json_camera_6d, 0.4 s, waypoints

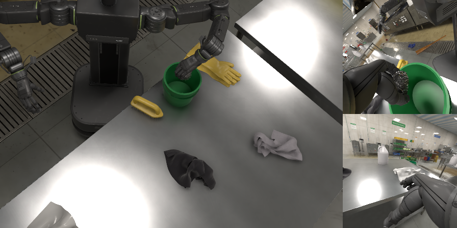R -532 -57 1737, 46 49 74, 3 83 -56, 81, tips 13 -10 103, 18 89 104, 3 90 105, -11 90 102, -24 88 86. L 58 -191 1925, -14 45 88, 91 -28 29, 50, tips 9 -9 104, 18 -70 106, 4 -73 105, -10 -69 102, -23 -68 92. Camera 1811, 13 -44 -89
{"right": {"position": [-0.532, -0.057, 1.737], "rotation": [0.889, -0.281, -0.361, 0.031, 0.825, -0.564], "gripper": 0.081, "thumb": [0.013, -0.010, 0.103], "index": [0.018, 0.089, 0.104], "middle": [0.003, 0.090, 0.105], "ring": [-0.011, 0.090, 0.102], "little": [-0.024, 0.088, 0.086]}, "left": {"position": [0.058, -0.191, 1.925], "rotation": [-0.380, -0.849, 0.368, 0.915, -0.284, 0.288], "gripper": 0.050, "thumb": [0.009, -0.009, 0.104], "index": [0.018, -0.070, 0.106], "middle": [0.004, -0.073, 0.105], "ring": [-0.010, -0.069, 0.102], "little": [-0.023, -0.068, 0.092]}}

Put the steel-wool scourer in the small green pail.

{"right": {"position": [-0.533, -0.057, 1.737], "rotation": [0.887, -0.284, -0.363, 0.030, 0.821, -0.570], "gripper": 0.081, "thumb": [0.013, -0.010, 0.103], "index": [0.018, 0.089, 0.104], "middle": [0.003, 0.090, 0.105], "ring": [-0.011, 0.090, 0.102], "little": [-0.024, 0.088, 0.086]}, "left": {"position": [0.047, -0.166, 1.972], "rotation": [-0.386, -0.846, 0.369, 0.912, -0.290, 0.290], "gripper": 0.035, "thumb": [0.011, -0.019, 0.103], "index": [0.018, -0.063, 0.105], "middle": [0.004, -0.068, 0.104], "ring": [-0.010, -0.067, 0.102], "little": [-0.023, -0.068, 0.092]}}
